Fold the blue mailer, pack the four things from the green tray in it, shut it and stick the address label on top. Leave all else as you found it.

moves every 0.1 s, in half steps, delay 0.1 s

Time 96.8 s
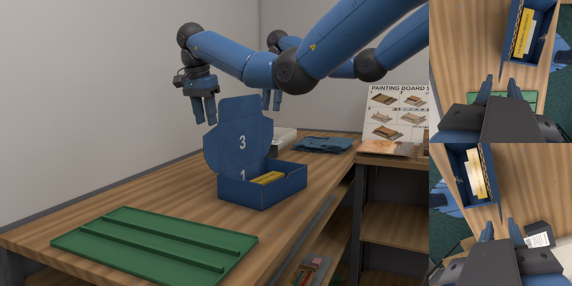C512 R546542556488598485425501566033e612505515 L494542498514598514575499433035e542505438

R496542493 L506542504
R498528494 L505530502
R501512496 L504514501
R501504497
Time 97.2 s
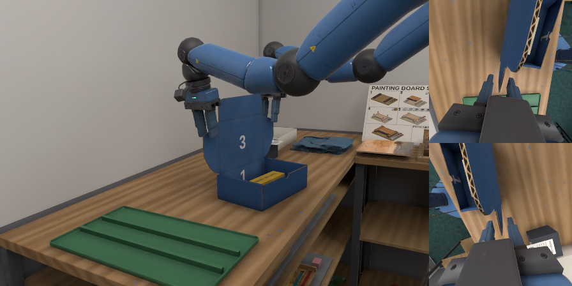C512 R545551555490598483425503566030e612505514 L495551499515598512574497433032e543506437

hold
R500500500500500500470 L500500500500500500468
hold
hold
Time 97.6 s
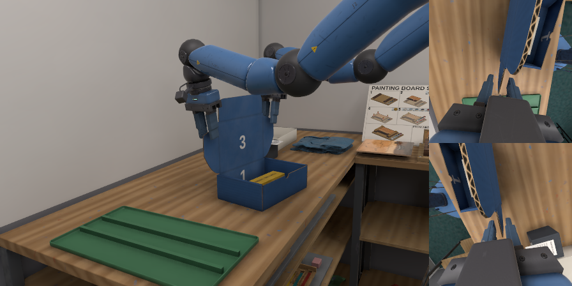C512 R545551555489598483425503566016e612506514 L495551499514598512574498433032e544506437

hold
hold
hold
hold
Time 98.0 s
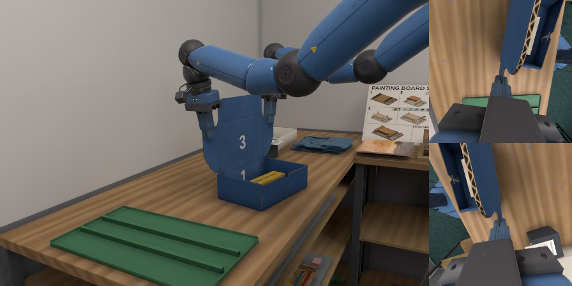C512 R545551555489598484425503566002e612506514 L495551499514598512574498433002e544506437

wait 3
L502496499
hold
L502496499
hold
hold
R505498496502510499500 L505498496502490499500
R508498491503526501500 L508498493503476501500
R512500485503544501500 L516498490503458501500
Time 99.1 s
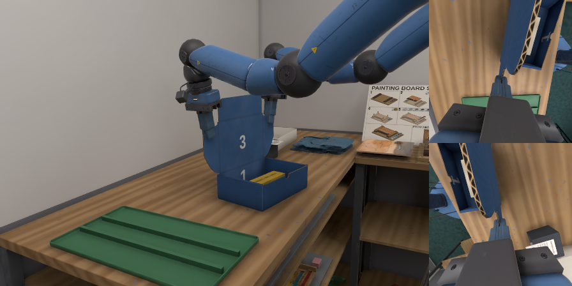C512 R545551555488598484427502568002e613507514 L495551499514598513576498435002e544507437

R516498480503560501500 L521496488503444501500
R515498476503568501500 L526496489501434502500
R511500475500570500500 L525498492500430500500
R506500475500570500500 L524500496500428500500
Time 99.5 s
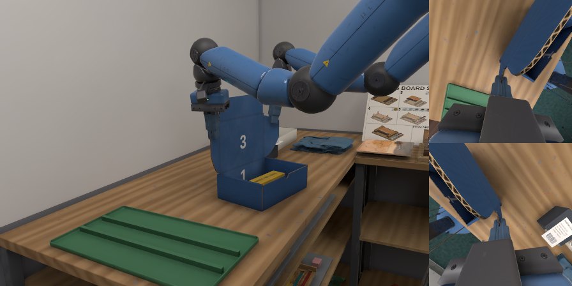C512 R548551551482598493461500592002e619516507 L499551497505598518595500470002e551515432

R504502475500570500500 L525500500502428499500
R502502474501570504500 L528500501504430501500
R503504472502570506500 L530500500508430504500
R504504467504570511500 L532502500513430506500
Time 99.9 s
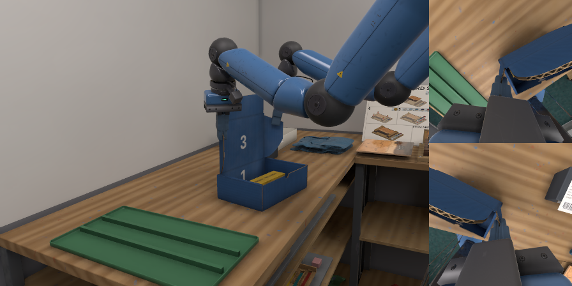C512 R549552546479598504514499599002e623522500 L504551496494598520597501524002e558522429

R507508466508568516500 L535506499518434511500
R512514462513560525500 L538512493524440515500
R519520462518548534500 L539518489532450521500
R526530464524528540500 L537528479538472529500
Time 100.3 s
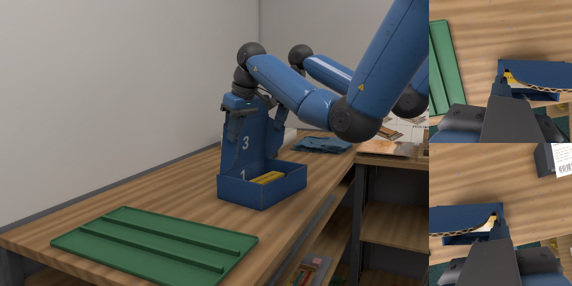C512 R550553538473593523561499579002e631529489 L512553496475594525573501569002e570530422

R531538466531510542500 L536534471538492538500
R533544472537500540500 L534540469535500541500
R530548477539496540500 L527544474536502543500
R526552483541496539500 L520548478534504543500
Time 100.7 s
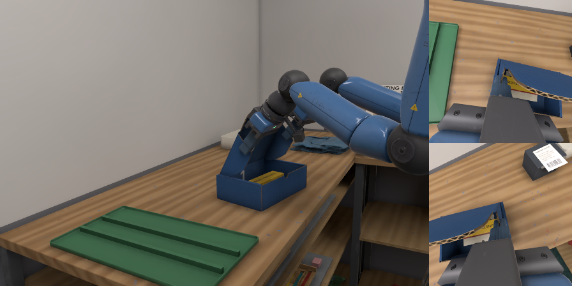C512 R556561531450573547570503571002e657538473 L520561490448573545564498577002e589538397

R521554488538498536500 L515550482531502542500
R516546490531498530500 L510544486526502533500
R511536494522498520500 L506534492518502523500
R505524496512500511500 L503520497510502511500
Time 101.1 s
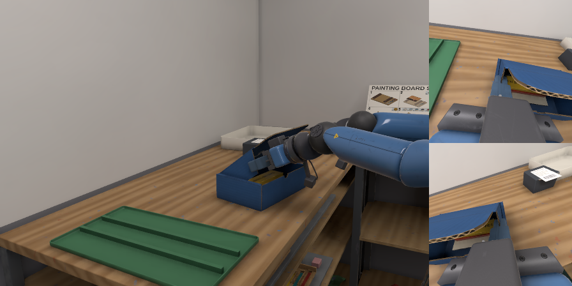C512 R561571528432540561567501574002e676538466 L524570486432541561567500575002e599538379

R502510499503500503500
hold
hold
R500502500500500500512 L502498499501500502500
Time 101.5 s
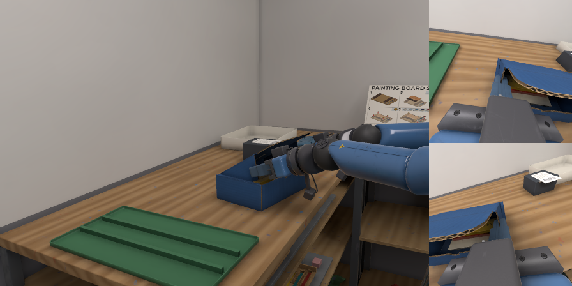C512 R561573527430534563567500574002e677538466 L524573486431535563567500574002e600538378

hold
hold
hold
hold
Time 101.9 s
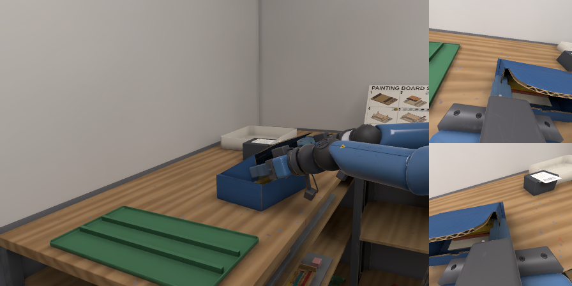C512 R561573527430534563567500574006e677538466 L524573485430535563567500574002e600538378

hold
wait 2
R502498499
R511492490
R526488478
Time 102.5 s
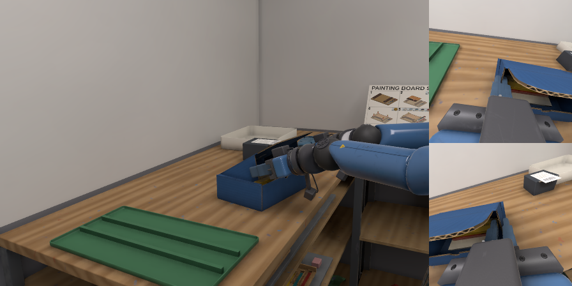C512 R562573526430535563567500574014e678538466 L524573485431535563567500574002e600538378

R544478462 L500498500
R562468445
R568458433497500491500
R558452429490502478495
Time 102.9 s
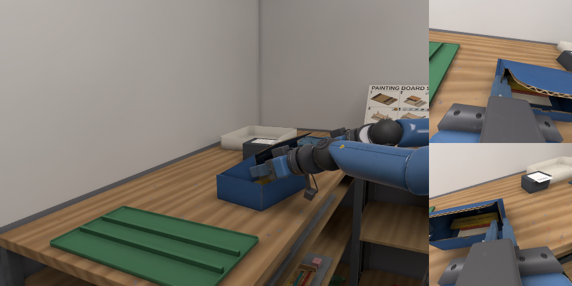C512 R573568517431536563567499574014e689536464 L524573486431535563567500574002e600538378

R516446442477502470500
R468444456463502466493
R443444462457502462500
R437446464455500456495
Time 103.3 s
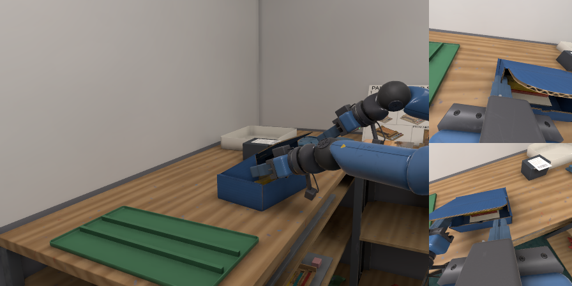C512 R574556505443562554568499573004e688536468 L524573486430535563567500574002e600538378

R431452460457498453500
R426458451459498455500
R425476447466500463500
R426504445477500476500
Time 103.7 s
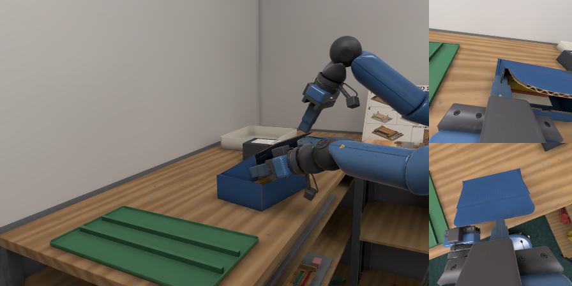C512 R558547495468590529568500574000e649537471 L524573486431535563567500574002e600538378

R444522460487500487500
R471526484
R489518499
R499508503500500500500 L500498500502500499512
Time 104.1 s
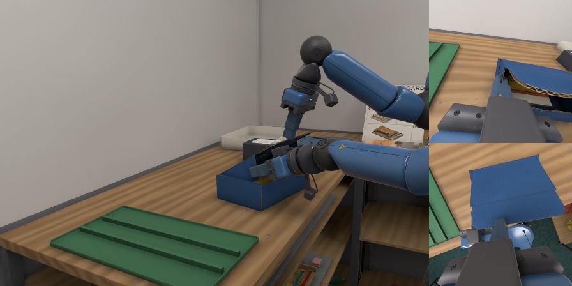C512 R548551488477595522568500574000e633532472 L524573486431535563567500574002e600538378

hold
hold
hold
hold
